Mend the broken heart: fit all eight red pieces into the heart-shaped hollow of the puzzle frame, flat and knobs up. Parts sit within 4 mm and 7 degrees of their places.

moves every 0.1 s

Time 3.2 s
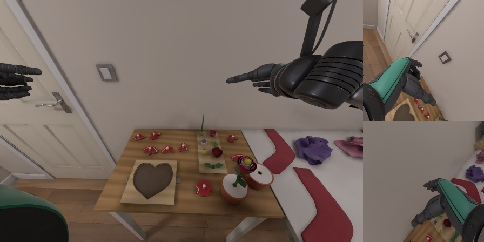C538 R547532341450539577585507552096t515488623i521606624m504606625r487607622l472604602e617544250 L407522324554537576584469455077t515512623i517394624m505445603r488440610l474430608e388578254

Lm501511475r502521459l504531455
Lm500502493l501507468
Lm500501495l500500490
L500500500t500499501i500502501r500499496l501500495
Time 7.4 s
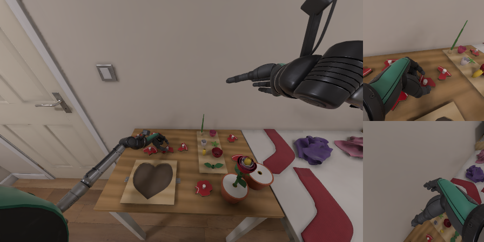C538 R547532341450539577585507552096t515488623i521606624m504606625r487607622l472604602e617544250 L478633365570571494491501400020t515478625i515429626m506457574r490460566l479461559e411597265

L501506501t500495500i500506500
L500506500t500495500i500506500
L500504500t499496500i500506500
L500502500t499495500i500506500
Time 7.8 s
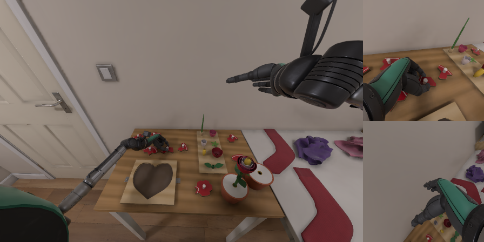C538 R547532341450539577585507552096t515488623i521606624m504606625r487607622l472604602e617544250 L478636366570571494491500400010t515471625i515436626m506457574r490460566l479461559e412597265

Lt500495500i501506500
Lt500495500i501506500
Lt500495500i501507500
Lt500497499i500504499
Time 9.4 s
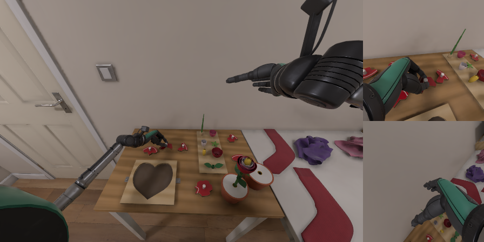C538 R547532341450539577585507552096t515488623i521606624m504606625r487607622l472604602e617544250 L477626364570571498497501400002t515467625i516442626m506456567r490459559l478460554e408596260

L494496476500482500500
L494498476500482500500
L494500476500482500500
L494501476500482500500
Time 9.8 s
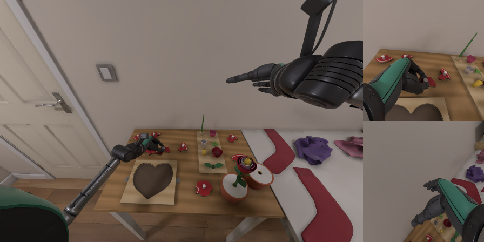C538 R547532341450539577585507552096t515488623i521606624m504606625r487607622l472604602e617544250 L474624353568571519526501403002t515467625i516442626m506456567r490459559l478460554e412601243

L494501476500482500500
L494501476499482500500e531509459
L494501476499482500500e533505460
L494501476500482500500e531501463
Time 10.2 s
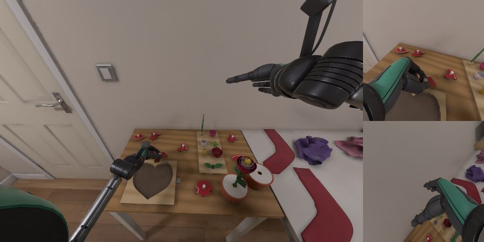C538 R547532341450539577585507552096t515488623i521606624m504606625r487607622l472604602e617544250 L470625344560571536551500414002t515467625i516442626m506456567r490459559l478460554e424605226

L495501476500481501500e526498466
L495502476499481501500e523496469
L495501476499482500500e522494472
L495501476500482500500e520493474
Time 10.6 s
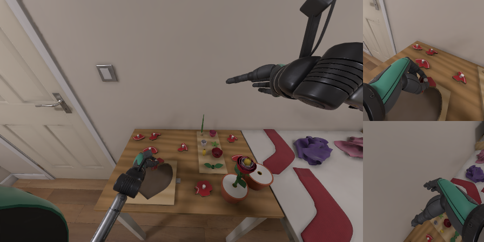C538 R547532341450539577585507552096t515488623i521606624m504606625r487607622l472604602e617544250 L466625335548572551573500431002t515467625i516442626m506456567r490459559l478460554e434604212

L495501477500482500500e519492477
L495501477500482500500e517492480
L494500477500482501500e513492483
L494500478499482501500e510493487
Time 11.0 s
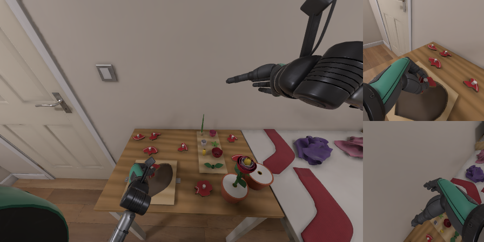C538 R547532341450539577585507552096t515488623i521606624m504606625r487607622l472604602e617544250 L463625325532572562589500454002t515467625i516442626m506456567r490459559l478460554e441600203

L494500478499482500500e508494490
L494501478500482500500e505495493
L494501478500482500500e503497496
L494501479500482500500e502499499
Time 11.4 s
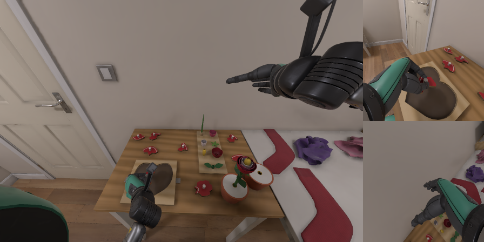C538 R547532341450539577585507552096t515488623i521606624m504606625r487607622l472604602e617544250 L460625316515572568598499479002t515467625i516442626m506456567r490459559l478460554e443598199

L495506482500484501500e498501502
L496512486499488501500e494503505
L497515491499493500500e488504508
L498515496500496500500e485505510
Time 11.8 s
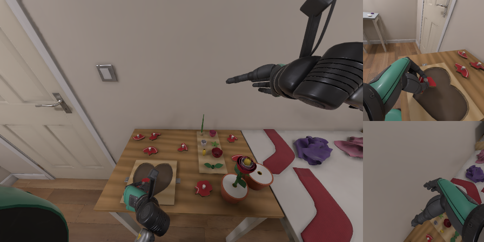C538 R547532341450539577585507552096t515488623i521606624m504606625r487607622l472604602e617544250 L457630309502572569600500497002t515467625i516442626m506456567r490459559l478460554e441599201

L499509499e490503507
Le496501503
hold
hold
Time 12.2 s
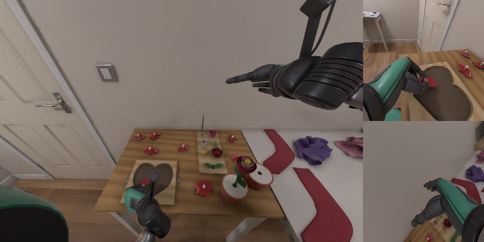C538 R547532341450539577585507552096t515488623i521606624m504606625r487607622l472604602e617544250 L457632309501572570600500499002t515467625i516442626m506456567r490459559l478460554e438599203

L499499502500498500500e501503504
L497499503500495500500e501506508
L498501502500496500500e497505509
L499502501e493503508
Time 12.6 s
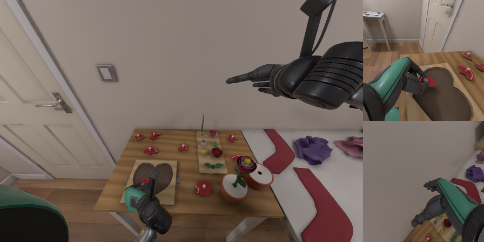C538 R547532341450539577585507552096t515488623i521606624m504606625r487607622l472604602e617544250 L456632310498572570600500503002t515467625i516442626m506456567r490459559l478460554e438601205

L500503500e491502506
L500505500e491502506
L499505500e491501506
L499505499e490501506
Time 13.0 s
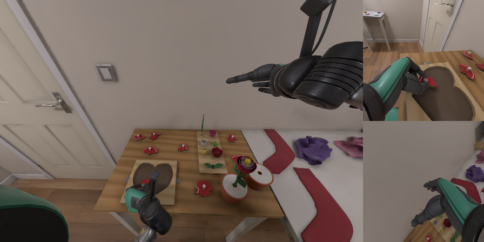C538 R547532341450539577585507552096t515488623i521606624m504606625r487607622l472604602e617544250 L456634310498571570600500503002t515467625i516442626m506456567r490459559l478460554e434602208

L499505499e491501506
L499504500e492501506
Le495500504
Lt502492498i501509497r500499499
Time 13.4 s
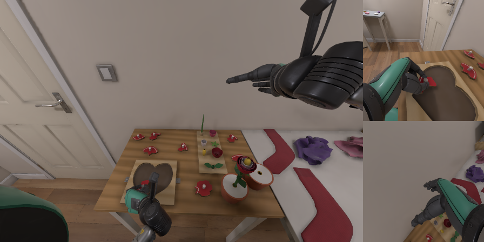C538 R547532341450539577585507552096t515488623i521606624m504606625r487607622l472604602e617544250 L456635310498572570600500503002t515467625i516442626m506456567r490459559l478460554e431602210

hold
hold
L500500500t501496499i501504499e497501503
L500501500t499500500i500499500r500501500e494501506
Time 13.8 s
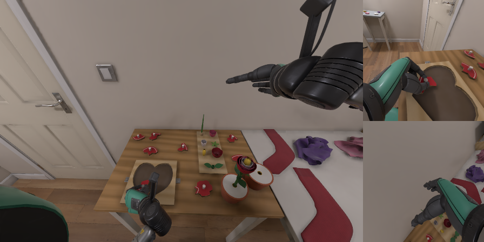C538 R547532341450539577585507552096t515488623i521606624m504606625r487607622l472604602e617544250 L456636310498572570600500503003t515467625i516443626m506456567r490458559l478460554e430602211

Lt500501500i500499500e495501504
Lt500501500i500498500
Lt500502500i500498500
Lt499503500i499497500
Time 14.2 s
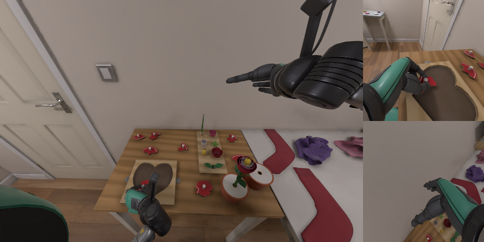C538 R547532341450539577585507552096t515488623i521606624m504606625r487607622l472604602e617544250 L456636310498572570600500503006t515470625i516440626m506456567r490459559l478460554e429602212

Lt500507499i499491499m500500502r500500502l500500502
Lt500505499i499492499
Lt500502499i499495499m500500502
Lt500499500i500499500m500500502r500500502l500500502
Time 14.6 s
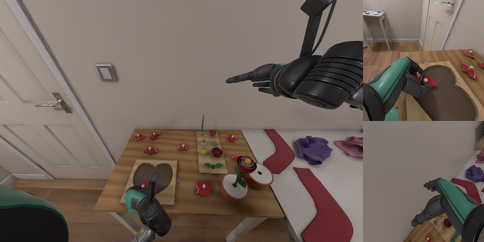C538 R547532341450539577585507552096t515488623i521606624m504606625r487607622l472604602e617544250 L456636310498572570600500503015t515474624i515433625m506456569r490459561l478460556e429602212

L500495500t500504500i500495500m500500502e496500504
L500487500t500505500i500494500m500500502r500500502e494500506
L498482507500499500500t500505500m500500502r500500502l500500502e498503509
L494482519500498500500m500500502r500500502e502508518
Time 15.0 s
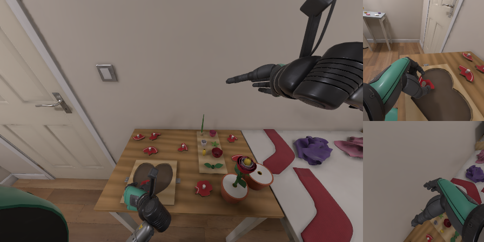C538 R547532341450539577585507552096t515488623i521606624m504606625r487607622l472604602e617544251 L456630312497572570600500504022t515479624i515427625m506456572r490459564l478460558e428603214

L489487533500496500500m500500502r500500502e504512529
L485494544500495500500m500500502r500501502l501501501e509513536
L483499550500494500500m500500502e513512539
L482500551500494500500e514510540
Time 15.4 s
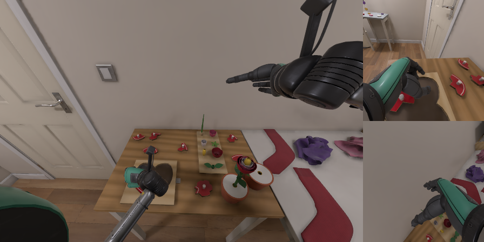C538 R547532341450539577585507552096t515488623i521606624m504606625r487607622l472604602e617544250 L449628331492572569599499512023t515480624i515427625m506457574r490460566l479461559e431608228

L482500550500494500500e510506543
L482500550500494500500e505502546
L482499551500494500500e506499546
L482499551500495500500e509497544
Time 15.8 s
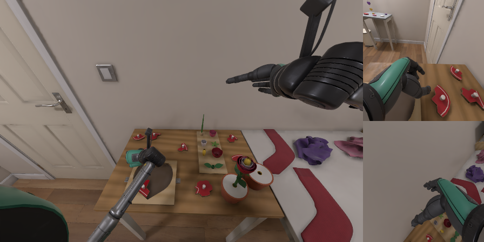C538 R547532341450539577585507552096t515488623i521606624m504606625r487607622l472604602e617544250 L441628352486572568598499521023t515480624i515427625m506457574r490460566l479461559e435609248

L483500550500495500500e508494544
L483500549500494500500e505490546
L482499550500494500500e507486546
L482499550500494500500e510483545
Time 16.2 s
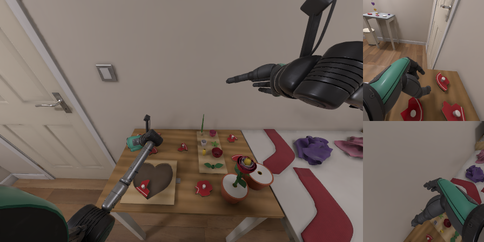C538 R547532341450539577585507552096t515488623i521606624m504606625r487607622l472604602e617544250 L434628374481572566596499529023t515480624i515427625m506457574r490460566l479461559e438605267

L483501546501495500500e511481541
L486504539500496500500e510480536
L490507528500497500500
L494510516
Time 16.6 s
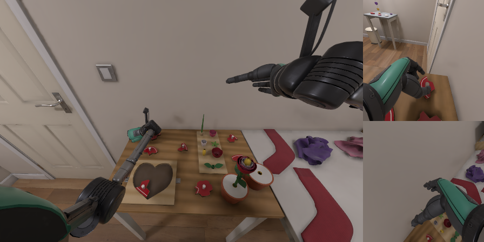C538 R547532341450539577585507552096t515488623i521606624m504606625r487607622l472604602e617544250 L428630389477572565594499534023t515480624i515427625m506457574r490460566l479461559e443597283

L497509507
hold
hold
hold
L502502500501499499500t500495500i500505500
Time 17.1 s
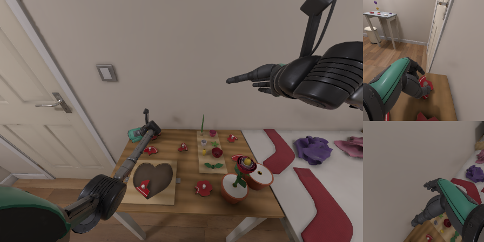C538 R547532341450539577585507552096t515488623i521606624m504606625r487607622l472604602e617544250 L428632390477572565594499534023t515480624i515427625m506457574r490460566l479461559e444596285

L503504501
L502507501i500505500
L501509501t500496500i500505500
L500509500i500505500
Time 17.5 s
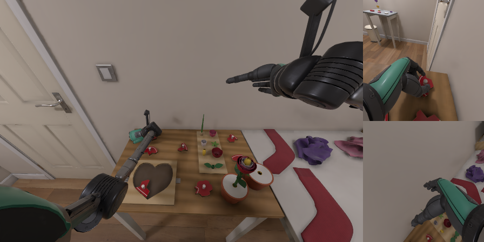C538 R547532341450539577585507552096t515488623i521606624m504606625r487607622l472604602e617544250 L429635391477572566594498535015t515474624i515432625m507457574r490460566l479461559e445595286

L500506500t500496500i500505500
L500504500t500496500i500505500
L500501500t500496500i501505500
Lt500496500i501505500
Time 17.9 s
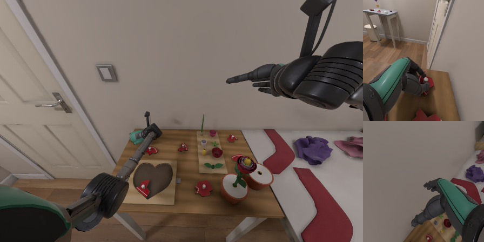C538 R547532341450539577585507552096t515488623i521606624m504606625r487607622l472604602e617544250 L429637391477572566594498535008t515470624i515438626m507457574r490460566l479461559e445595286

Lt500496500i501505500
Lt500496500i500505500
Lt500498499i500503499
Lt501495498i501506497m500500497r500499498l500500498
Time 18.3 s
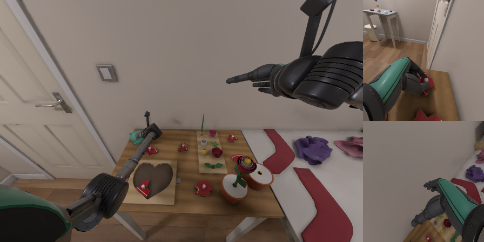C538 R547532341450539577585507552096t515488623i521606624m504606625r487607622l472604602e617544250 L429637391477572566594498535004t515468625i516442626m507456574r490460566l479461559e445595286

Lt500494498r500500497
Lt500493498i501506498m500500497r500500497l501500497
Lm500500497r500500497
L500498500m500500497r500500497l500499498
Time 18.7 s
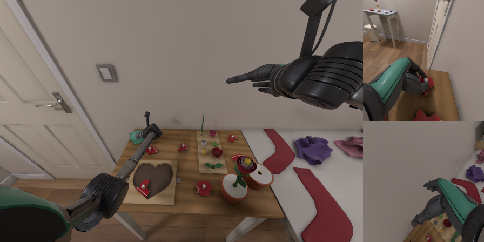C538 R547532341450539577585507552096t515488623i521606624m504606625r487607622l472604602e617544250 L429637391477572566594498535003t515467624i516442625m507456571r490460563l479461557e445595286

L500491500m500500497l500499498
L500483500
L501476498500503500500m500500498r500499499l500499498
L503474496500507500500
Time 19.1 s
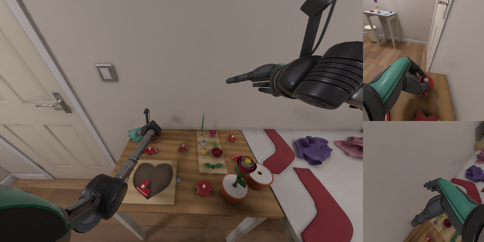C538 R547532341450539577585507552096t515488623i521606624m504606625r487607622l472604602e617544250 L429631390478572566594498533003t515467624i516442625m507456568r490460560l479460554e444596284

L505481493500512500500
L507490491501516500500
L508496489501519500500
L508499489500520500500e475509474
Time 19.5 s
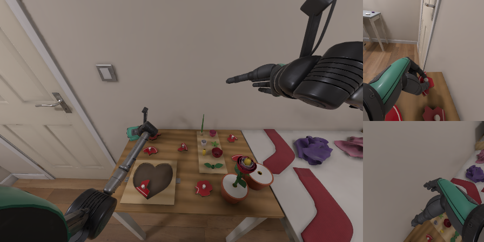C538 R547532341450539577585507552096t515488623i521606624m504606625r487607622l472604602e617544250 L432625387493571570599498512003t515467624i516442625m507456567r490459560l478459553e437601275

L507500489500520500500e473506476
L507500490500520500500t501493499r499499499
L507501490500519500500
L508500490500519500500
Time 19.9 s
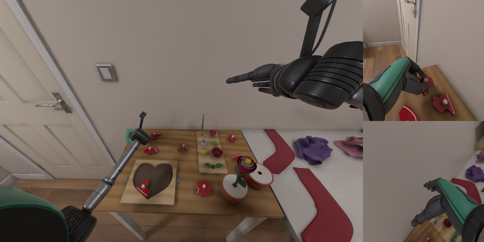C538 R547532341450539577585507552096t515488623i521606624m504606625r487607622l472604602e617544250 L436625383511571569599499486003t515467624i516442625m507456567r490458559l478459553e426603265

L508500489500520500500
L507500489500520499500
L507500490500519499500e471490485
L507500491500519500500
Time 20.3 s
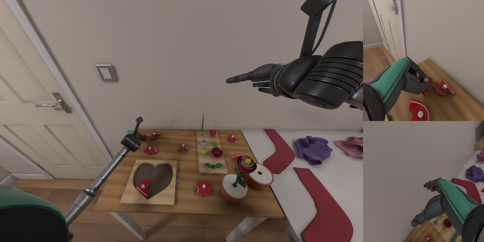C538 R547532341450539577585507552096t515488623i521606624m504606625r487607622l472604602e617544250 L440625378532571563590499455003t515467625i516442625m507456567r490458559l478459553e415601258

L507500491500520500500
L507499491500520500500
L507499491500519499500
L507499490500519499500
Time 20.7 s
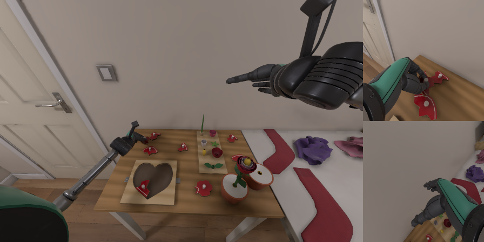C538 R547532341450539577585507552096t515488623i521606624m504606625r487607622l472604602e617544250 L444625374549571551573499432003t515467625i516442625m507456567r490458559l478459553e404595254

L507500491500520500500e471474500
L507500491500520500500e471470504
L507500491500519500500e473468508
L508499492500519500500
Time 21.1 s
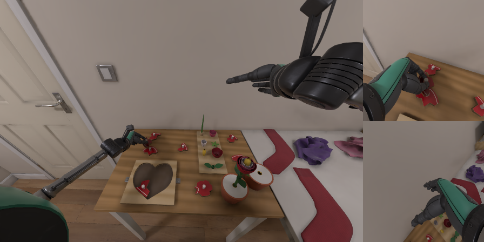C538 R547532341450539577585507552096t515488623i521606624m504606625r487607622l472604602e617544250 L449625369561571535550500413003t515467625i516442625m507456567r490458559l478459553e392583255

L508499492500520500500
L508499492500520500500
L507499492500519500500
L507499493500517500500
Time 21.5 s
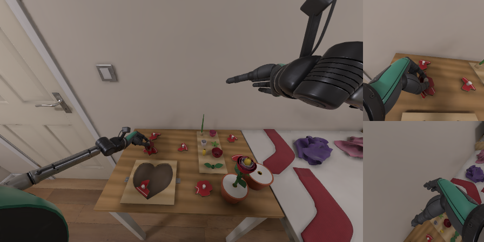C538 R547532341450539577585507552096t515488623i521606624m504606625r487607622l472604602e617544250 L453625365568571518526500404003t515467625i516442625m507456567r490458559l478459553e384567263

L504499494500515500500
L504499494499514500500e499487510
L505499495499513500500
L509500492500516500500
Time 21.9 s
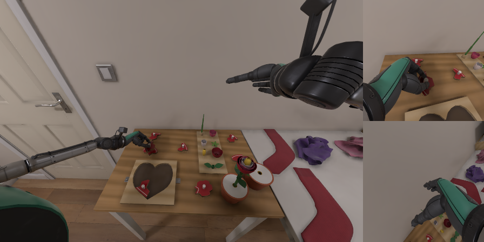C538 R547532341450539577585507552096t515488623i521606624m504606625r487607622l472604602e617544250 L455625361570572501502499400003t515467625i516442625m507456567r490458559l478459553e383560268

L511499492500519500500
L512499491500520499500
L511499491500520499500
L511500491500520500500
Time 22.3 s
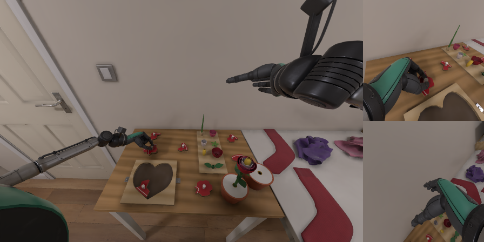C538 R547532341450539577585507552096t515488623i521606624m504606625r487607622l472604602e617544250 L460625357568571482474500403003t515467625i516442625m507456567r490458559l478459553e387568268

L511499492500520500500
L511500491500519500500
L511500491500519500500
L511500491500520500500
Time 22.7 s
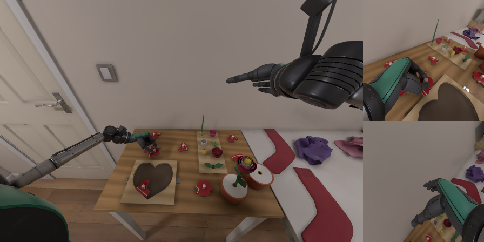C538 R547532341450539577585507552096t515488623i521606624m504606625r487607622l472604602e617544250 L464625352560572464448501415003t515467625i516442625m507456567r490458559l478459553e393574273

L511499491500520500500
L511499491499519500500
L511499491499519501500
L512500491500520501500
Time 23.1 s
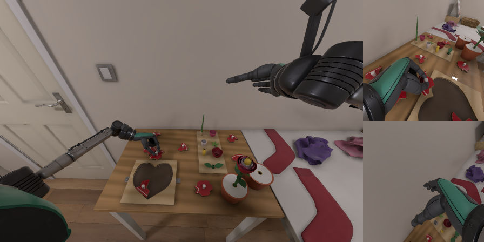C538 R547532341450539577585507552096t515488623i521606624m504606625r487607622l472604602e617544250 L468625348546572448425500434003t515467625i516442625m507456567r490458559l478459553e401577280

L512499491500520500500t502493498i501506499
L512499491500519500500
L512499491500519500500
L512500490500519500500
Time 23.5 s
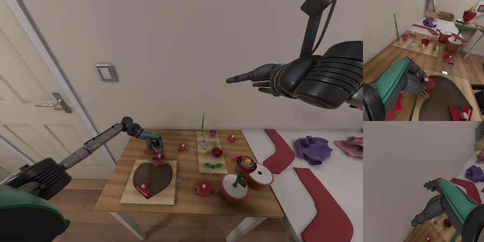C538 R547532341450539577585507552096t515488623i521606624m504606625r487607622l472604602e617544250 L472625344532572438411500455002t516466624i516442626m507456567r490458559l478459553e409579288

L512500490500520500500e521497516
L512499490500520500500e520494517
L512499490500519500500e520494516
L510505491500517501500
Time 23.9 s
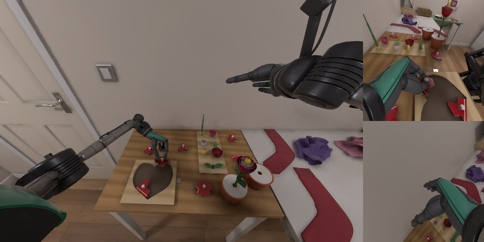C538 R547532341450539577585507552096t515488623i521606624m504606625r487607622l472604602e617544250 L477625339510572431401500486002t516466624i516442626m507456567r490458559l478459553e418577295

L508510493500514501500
L506514495500509500500
L503514497500505500500
L500510498
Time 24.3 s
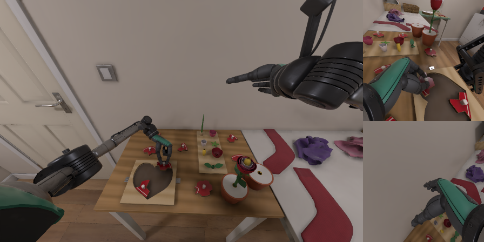C538 R547532341450539577585507552096t515488623i521606624m504606625r487607622l472604602e617544250 L479631337499572431400500501002t516466624i516442626m507456567r490458559l478459553e426578298

hold
hold
hold
L499499501501499496500
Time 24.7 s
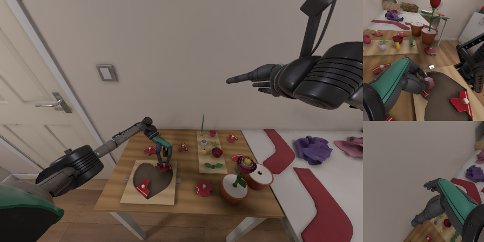C538 R547532341450539577585507552096t515488623i521606624m504606625r487607622l472604602e617544250 L479632337499572431400499501002t516466624i516442626m507456567r490458559l478459553e426578298

L499499501502498493500
L499501500501498494500t500494499
L499502500
L500504500
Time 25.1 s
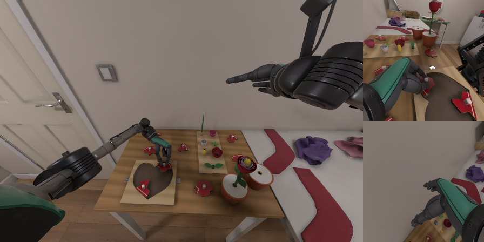C538 R547532341450539577585507552096t515488623i521606624m504606625r487607622l472604602e617544250 L479632337506573432400507499003t516466625i516442626m507456567r490458559l478459553e425579297

L501504500
L500505500
L500505501
L500505501
